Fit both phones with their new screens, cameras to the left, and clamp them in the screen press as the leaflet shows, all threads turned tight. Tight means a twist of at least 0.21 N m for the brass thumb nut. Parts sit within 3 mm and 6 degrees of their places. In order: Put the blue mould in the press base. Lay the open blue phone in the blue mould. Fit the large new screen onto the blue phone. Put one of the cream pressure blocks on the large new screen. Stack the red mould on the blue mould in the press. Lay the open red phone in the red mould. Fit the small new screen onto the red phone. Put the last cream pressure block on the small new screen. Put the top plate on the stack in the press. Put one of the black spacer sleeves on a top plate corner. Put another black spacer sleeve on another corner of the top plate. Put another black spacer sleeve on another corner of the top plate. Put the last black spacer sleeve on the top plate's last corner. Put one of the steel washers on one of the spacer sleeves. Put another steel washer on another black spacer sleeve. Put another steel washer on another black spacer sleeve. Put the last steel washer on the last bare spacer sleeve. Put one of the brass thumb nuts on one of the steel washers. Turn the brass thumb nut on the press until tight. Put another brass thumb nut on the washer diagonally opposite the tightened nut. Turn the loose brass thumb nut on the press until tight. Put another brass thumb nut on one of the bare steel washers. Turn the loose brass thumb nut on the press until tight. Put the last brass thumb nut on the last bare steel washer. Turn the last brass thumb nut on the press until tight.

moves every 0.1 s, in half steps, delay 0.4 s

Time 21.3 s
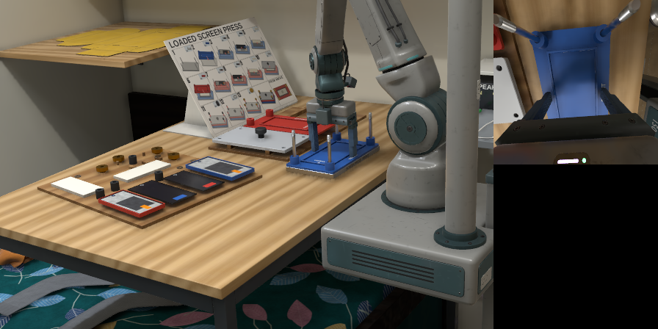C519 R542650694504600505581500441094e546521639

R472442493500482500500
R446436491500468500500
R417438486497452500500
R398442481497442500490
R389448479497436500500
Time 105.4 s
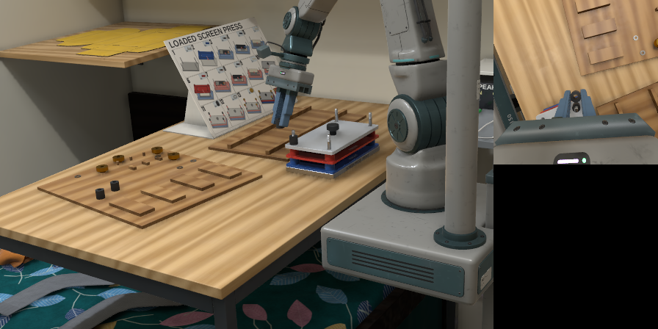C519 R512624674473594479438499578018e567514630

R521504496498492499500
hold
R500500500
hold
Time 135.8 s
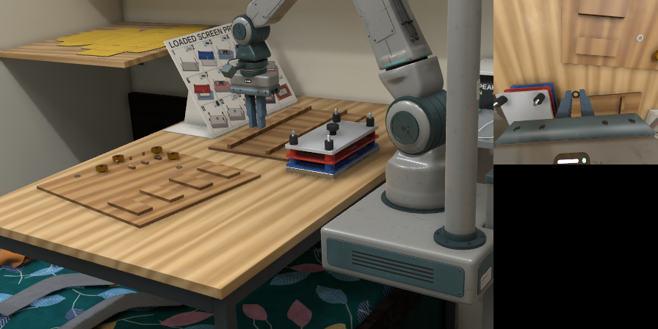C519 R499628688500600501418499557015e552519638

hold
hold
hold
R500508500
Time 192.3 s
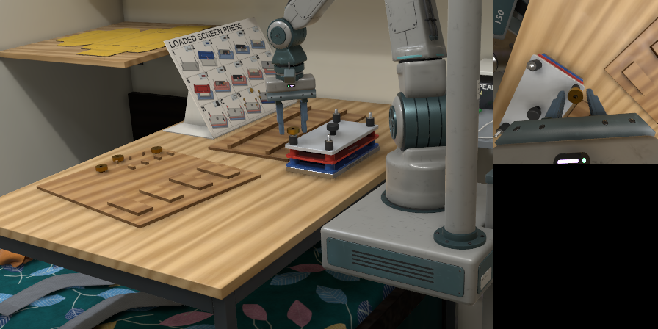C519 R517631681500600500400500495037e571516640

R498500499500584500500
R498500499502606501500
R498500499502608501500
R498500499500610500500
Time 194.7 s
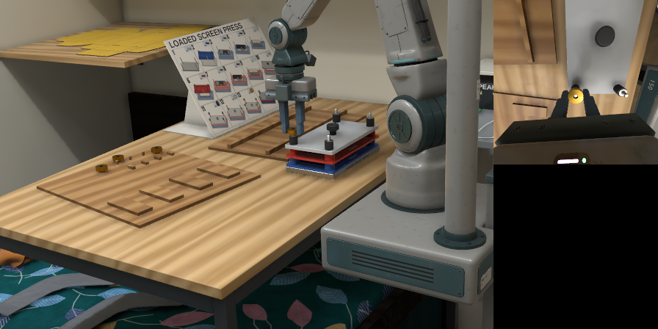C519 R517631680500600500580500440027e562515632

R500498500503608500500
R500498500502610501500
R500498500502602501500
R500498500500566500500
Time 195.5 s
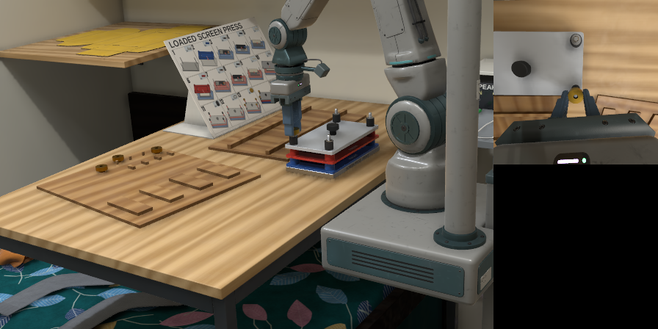C519 R517631681500600500436500423027e559515629

hold
hold
R498496499
hold
hold
R498496499500500500514
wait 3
R502502501500478500500
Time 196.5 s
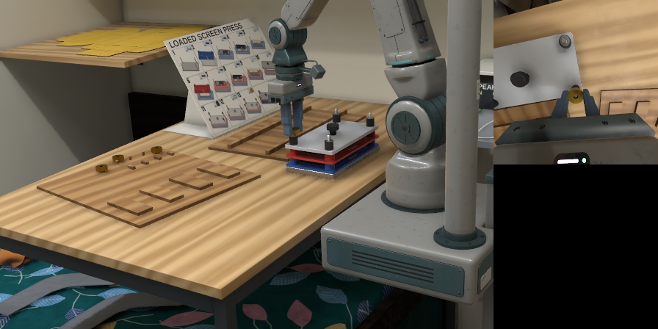C519 R517631681500600500433500426027e559515629

R502502501500436500500
R500500500500404500500
R500500500500392500500
R500500500500390500500
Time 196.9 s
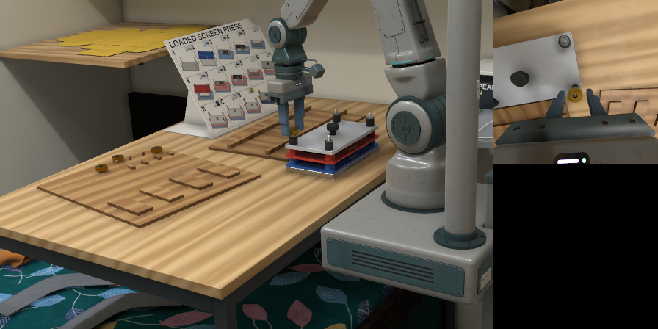C519 R517631681500600500433500426041e559515629

R501500498500390500500e511500509
R500500500500392500500
R502500501500392500500
R500500500500392500500
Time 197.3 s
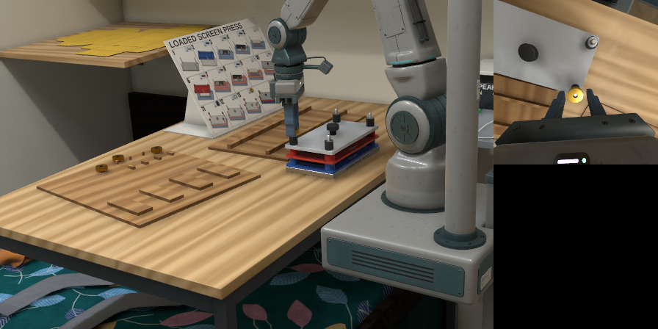C519 R517631681500600500495500400041e560515630

R500500500498392499500
R500498500498390499500
R500500500500390500500
R500500500500392500500
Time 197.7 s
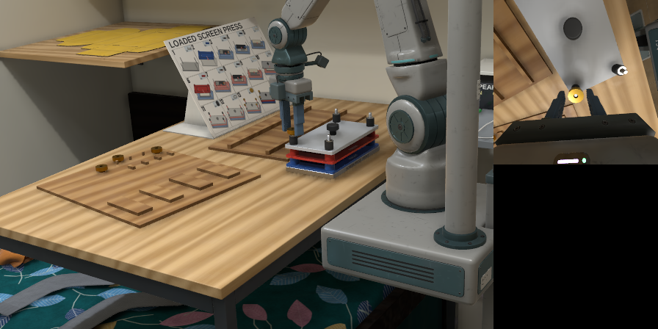C519 R517631681500600500560500420041e562515631

R500500500500392500500
R500500500498392499500
R500500500498390499500
R500500500500390500500
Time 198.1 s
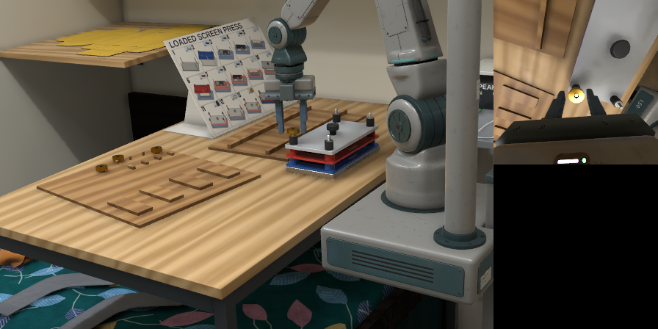C519 R517631681500600500599500486041e563515632

R500500500500392500500e513500510
R501500498500392500500
R502500501498392499500
R500500500498392499500
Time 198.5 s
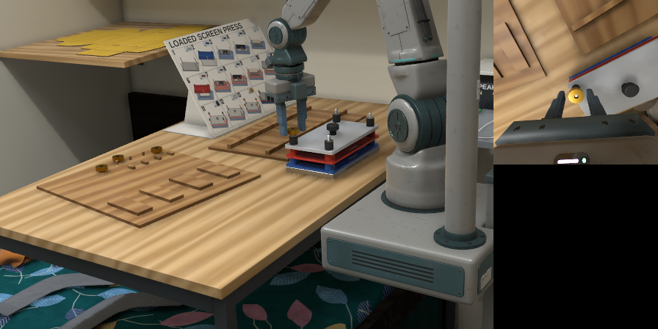C519 R517631680500600500580500560041e564515633

R500500500500390500500
R500500500500390500500
R500500500500392500500
R500500500498392499500
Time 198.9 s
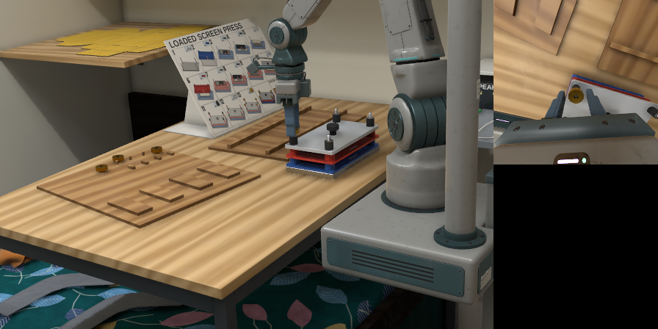C519 R517631680500600500505500600041e566515635

R500500500498392499500
R500500500500392500500e516504515
R500500500500392500500
R502500501499414502500
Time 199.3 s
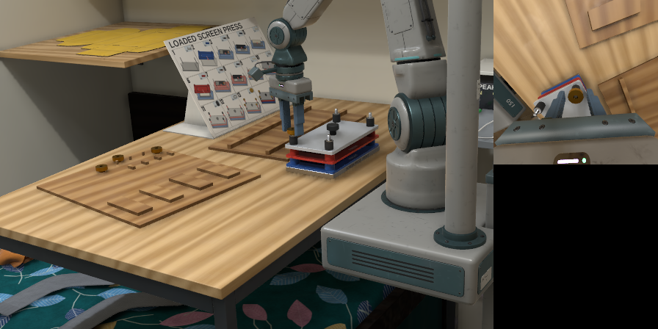C519 R517631680500600500440500580041e568515636

R500500500499456502500
R500500500500488500500
hold
R500500500500500500460
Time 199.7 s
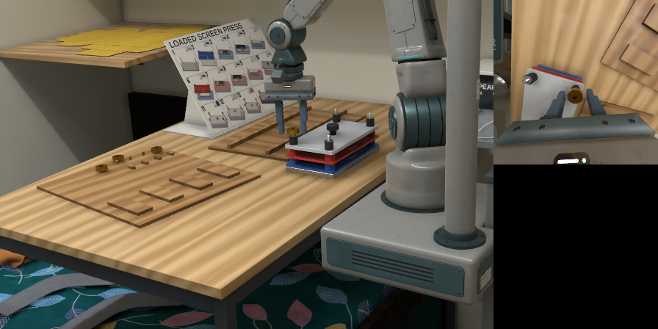C519 R517631680500600500401500515041e570516639

hold
hold
hold
R500500500500524500500
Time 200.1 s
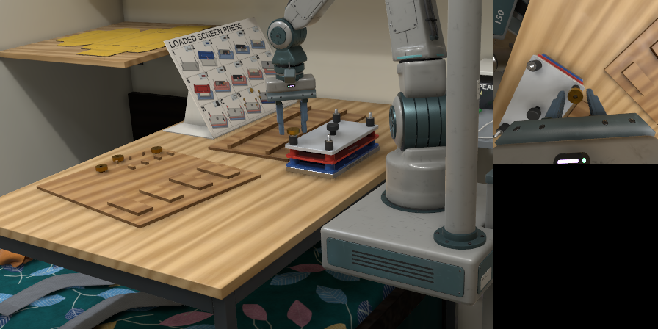C519 R517631680500600500400500495041e571516640

R498500499500566500500
R498500499500598500500
R498500499500608500500
R498500499500608500500
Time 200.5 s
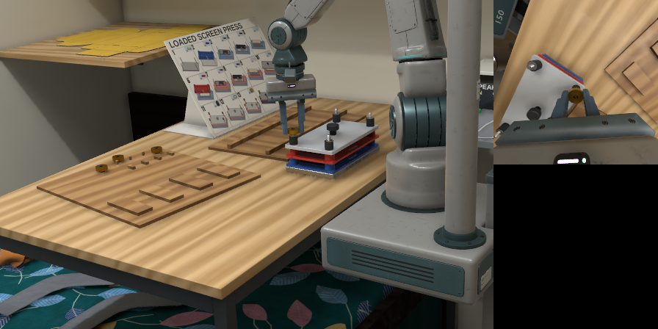C519 R517631680500600500400500496027e571516640

R498500499500608500500
R498500499503608500500
R498500499503610500500
R498500499500610500500
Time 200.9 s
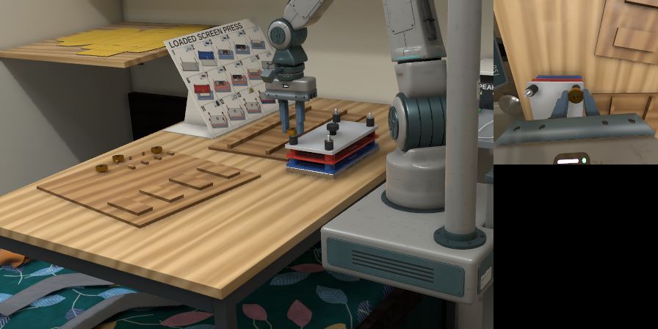C519 R517631680500600500420500560027e569516638

R498500499500608500500
R498500499502608501500
R498500499502610501500
R498500499502610501500
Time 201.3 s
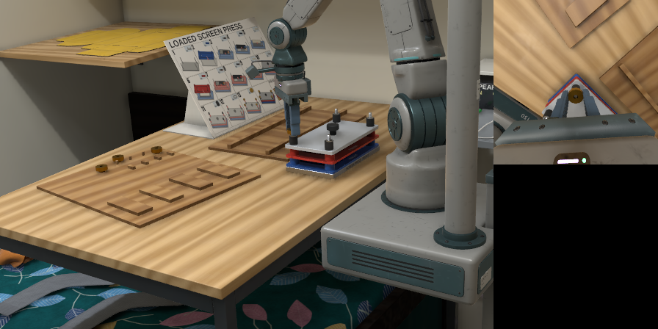C519 R517631680500600500496500600027e566515635

R498498499500608500500
R498498499500608500500
R498498499500608500500
R498498499500610500500
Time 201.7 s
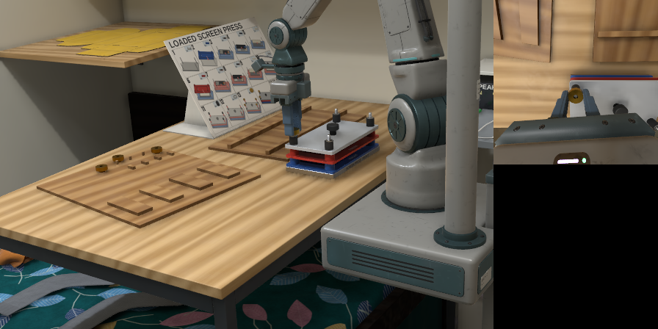C519 R517631681500600500560500580027e565515634

R498498499500610500500
R498498499501608498500
R498498499501608498500
R498498499500610500500
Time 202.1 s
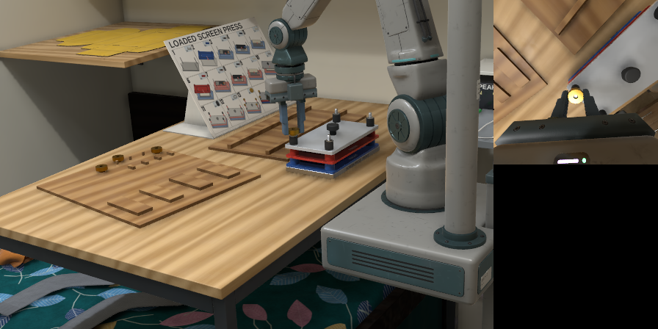C519 R517631681500600500599500515027e563515633

R498498499500610500500
R498498499502608501500
R498498499502608501500e501500498
R498498499500608500500
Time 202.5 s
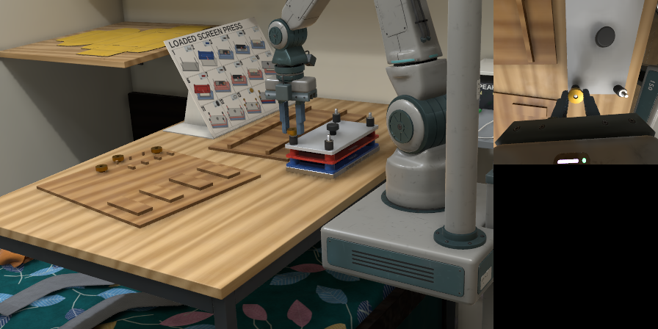C519 R517631681500600500574500432027e561515631

R498498499500610500500
R498498499501610498500
R498498499501608498500
R498498499500584500500
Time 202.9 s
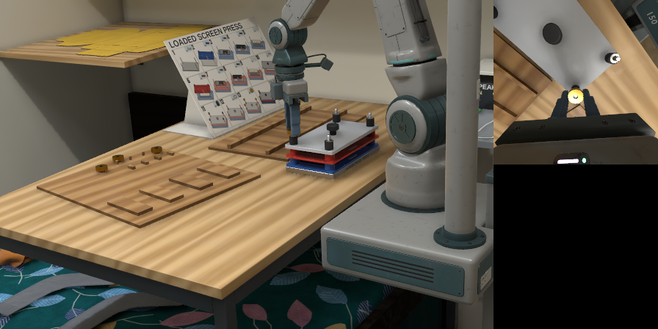C519 R517631681500600500514500401027e561515631

R497498500502544501500
hold
hold
hold
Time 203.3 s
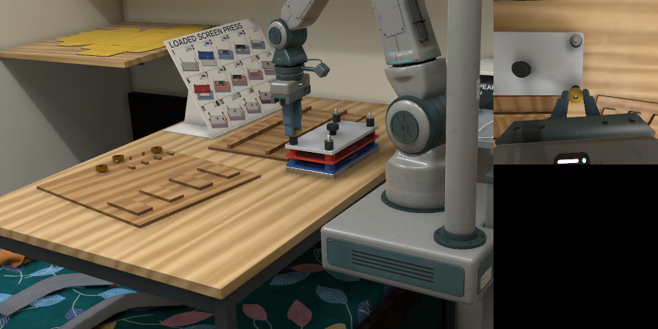C519 R517631681500600499441500419027e560515630

R498498499500500500514
hold
hold
hold
R502500501500476500500
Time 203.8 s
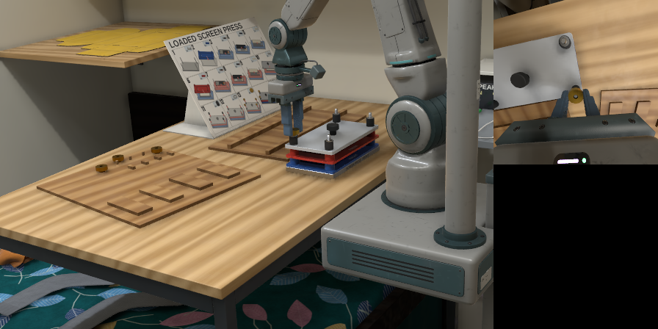C519 R517631681500600500432500426027e559515629

R500500500500434500500
R500500500500402500500
R500500500500392500500
R500500500500392500500
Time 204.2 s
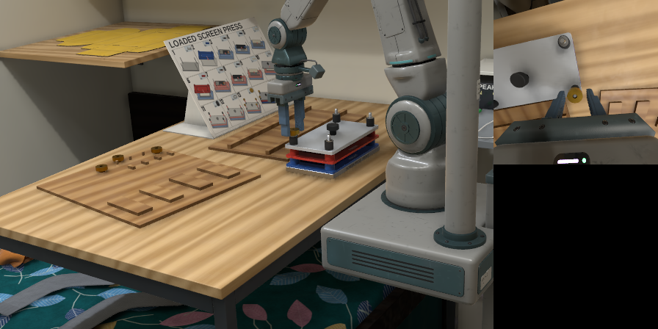C519 R517631680500600500433500425041e559515629

R502500501500392500500
R502500501500392500500
R500500500499390502500
R500500500497390500500
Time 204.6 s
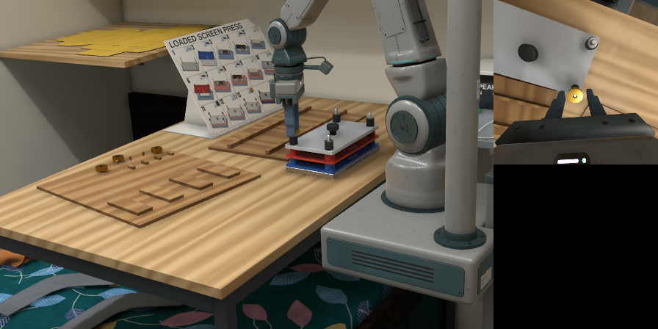C519 R517631680500600500486500401041e560515630

R500500500498392499500
R499500502500392500500
R500500500500392500500
R500500500500390500500e513500510
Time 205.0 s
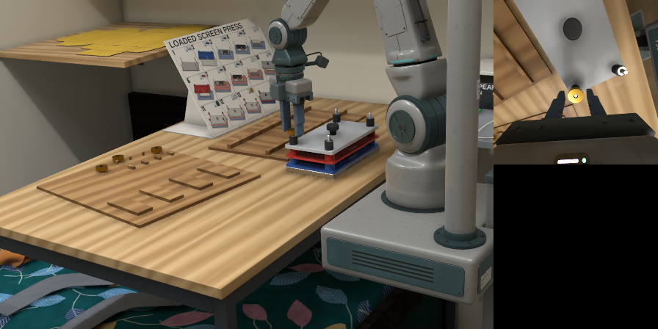C519 R517631680500600500568500426041e562515631

R500500500500390500500
R500500500500392500500
R498500499500392500500
R500500500498392499500
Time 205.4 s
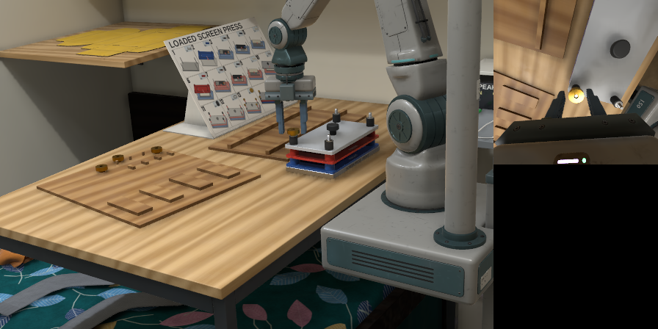C519 R517631681500600500599500485041e562515632

R502500501498392499500
R500500500500390500500
R500500500500390500500
R500500500500414500500
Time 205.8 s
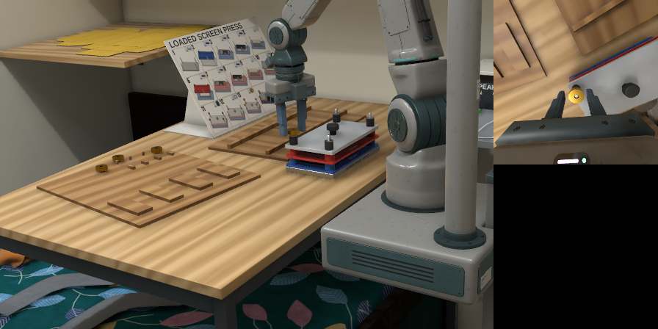C519 R516631680500600500580500560041e564515633

R500500500500458500500
R500500500500488500500
hold
R500500500500500500460
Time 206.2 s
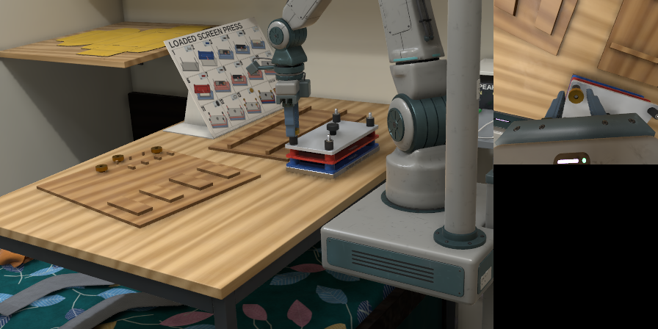C519 R517631680500600500514500599041e566515635

hold
hold
hold
R500500500500526500500
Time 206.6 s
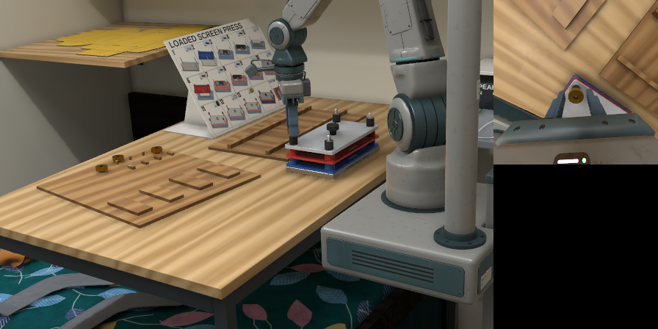C519 R517631681500600500495500600041e566515635

R500500500500568500500
R500500500500598500500
R500500500500610500500
R501500498500612500500
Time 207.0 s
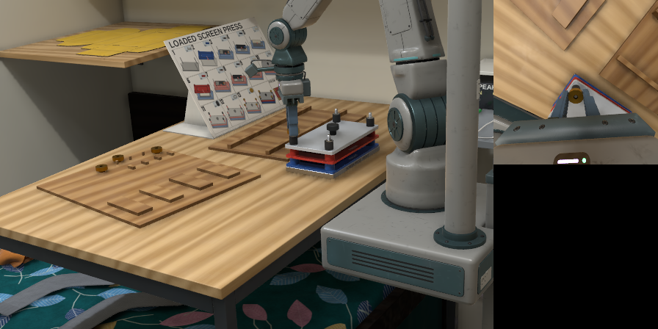C519 R517631680500600500496500600027e566515635

R501500498500612500500
R500500497500612500500
R500500497500612500500
R500500497501612498500
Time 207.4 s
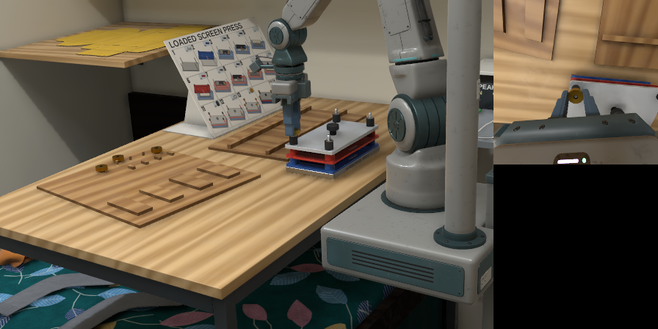C519 R517631681500600500553500585027e564515634

R498500499501612498500
R498500499500612500500
R498500499500610500500e500500497
R498500499500610500500
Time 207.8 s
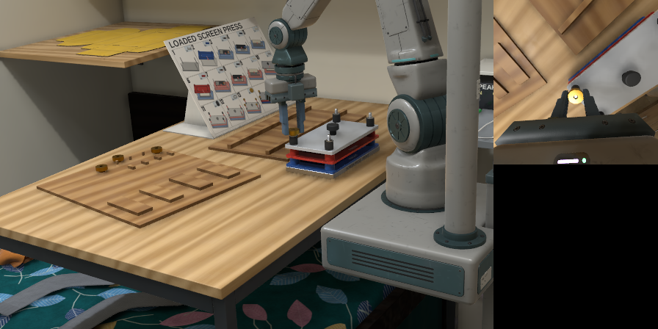C519 R517631681500600500598500520027e563515633

R498500499500612500500
R497500498500612500500
R497500498501612498500
R496500499501612498500
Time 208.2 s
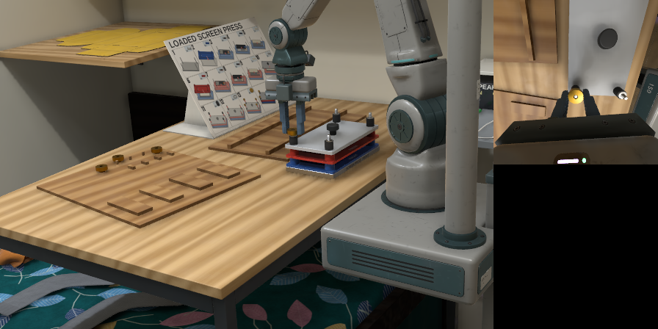C519 R517631681500600500583500444027e562515632

R497500500502612501500
R497500500502594501500
R497500500502562501500
R497500500500536500500
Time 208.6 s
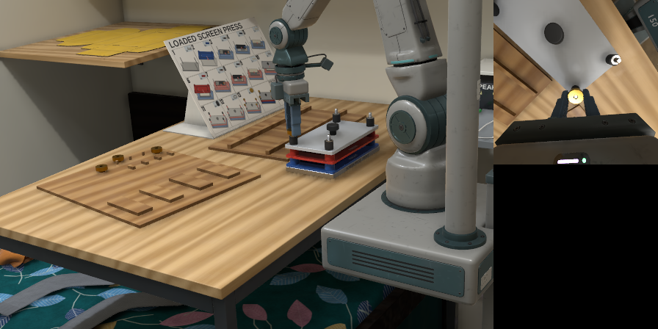C519 R517631681500600500517500401027e561515630

R498500499500528500500
R498500499500526500500
R501500498500526500500
R500500497499526502500
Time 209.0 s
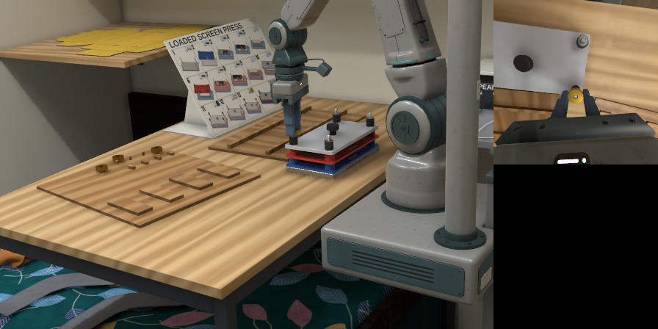C519 R517631681500600500456500410028e559515629

R500498497499526502500
R500500497500524500500e486500489
R500500497500522500500e473500479
R498500499500514500500
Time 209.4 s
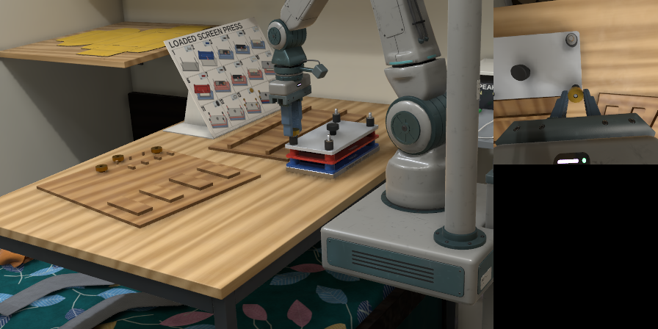C519 R517631681500600500440500420029e559515629

hold
hold
R500500497500500500513
hold
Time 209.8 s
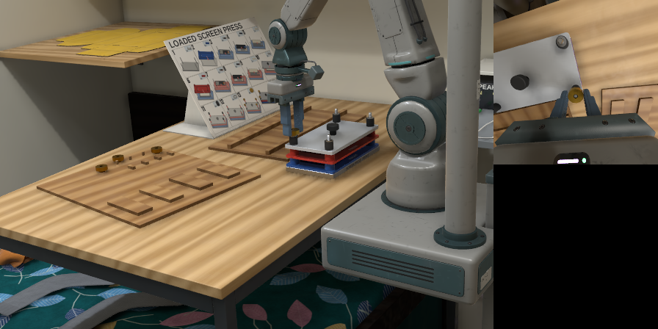C519 R517631681500600500428500431029e556515627

hold
hold
R499496502
R494478508498494499500
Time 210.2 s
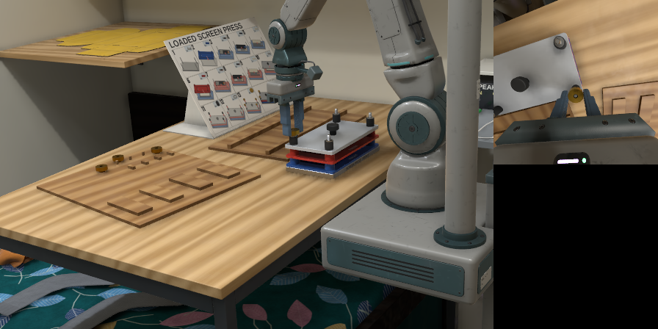C519 R517631681500600500426500433029e556515626

R482464516498482499500
R460468538497460498500
R437482558497436495500
R418500576496418492500
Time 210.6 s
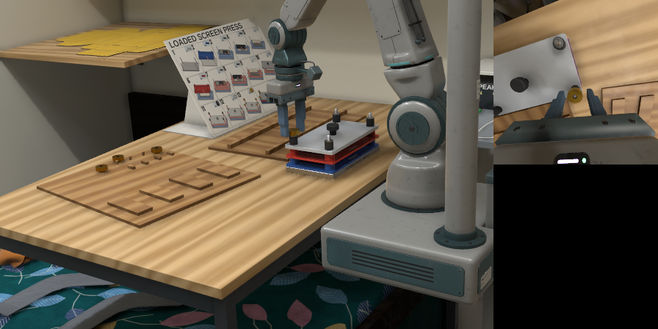C519 R517631680500600500426500432042e556515626

R409510584497410490497
R407514587497406490500
R405516589499404492500
R405516589502404491500
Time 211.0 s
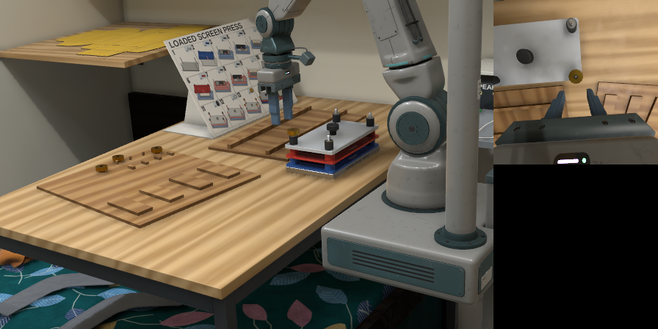C519 R507625690503600499453500411042e547519634

R405516586503406492500
R401516572506406492500
R395514553508404493500
R386514515508404496500
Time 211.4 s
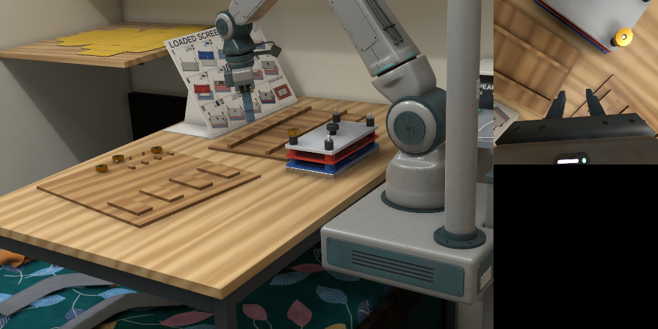C519 R490628706510600500511499401039e534529645

R380514485508404496500
R376514464510404497500
R374514457511404499500
R373514454510404500500
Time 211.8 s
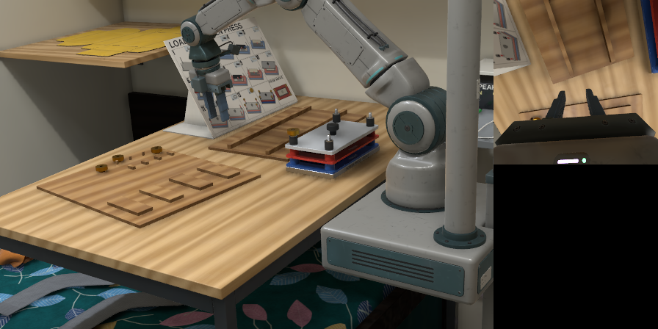C519 R469631721512599511572499430039e522544657

R372514453509404502500
R372516453509406505500
R373516451508406506500
R376516451508408506500
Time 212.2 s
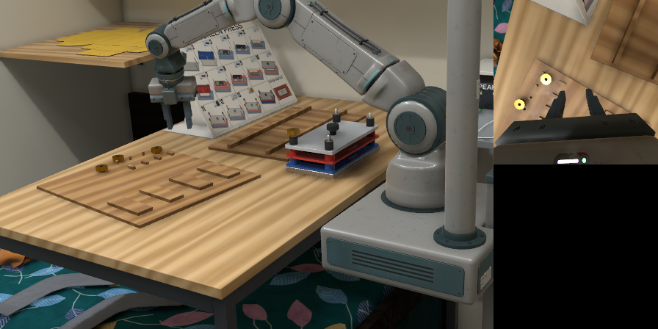C519 R444634715502597522600500492039e513553656

R386514454505414507500
R413510465503434505500
R444506477503458505500
R473502489502480504500
